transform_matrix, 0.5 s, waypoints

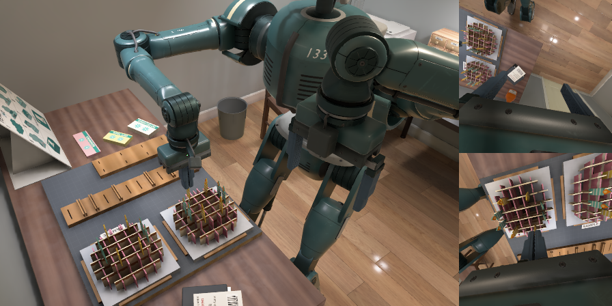R 410 -57 147, -1 -1 -100, 99 -15 0, 2. L 395 283 383, 0 0 -100, 0 100 0, 110. Base. Camera 778 477 771, -53 -56 -64, -73 69 0
right matrix: 0.151 0.989 -0.006 0.410 0.988 -0.151 -0.014 -0.057 -0.015 -0.004 -1.000 0.147; gripper: 0.002
left matrix: -1.000 -0.001 0.001 0.395 -0.001 1.000 -0.001 0.283 -0.001 -0.001 -1.000 0.383; gripper: 0.110
base: 0.000 0.000 0.000

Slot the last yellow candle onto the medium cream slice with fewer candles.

right matrix: 0.154 0.988 -0.005 0.410 0.988 -0.154 -0.018 -0.057 -0.019 -0.002 -1.000 0.135; gripper: 0.000
left matrix: -1.000 -0.002 -0.001 0.395 -0.002 1.000 -0.001 0.284 0.001 -0.001 -1.000 0.382
